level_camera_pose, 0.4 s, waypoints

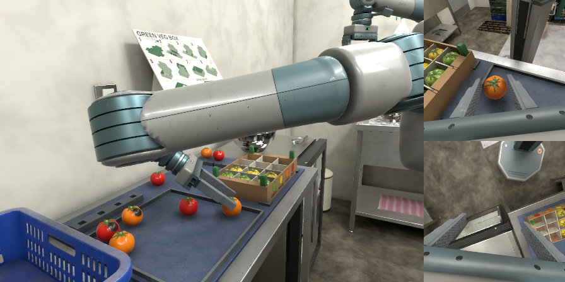R 548 25 1043, 0 100 0, -89 0 -45, 128. L 36 346 696, 78 63 -4, -5 0 -100, 58. Base. Camera 405, -1 24 97, 100 5 0
R637506511500600500411500455128 L509587424578563496495500400058 B500500500

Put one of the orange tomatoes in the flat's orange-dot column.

L509587424578563496495500400051
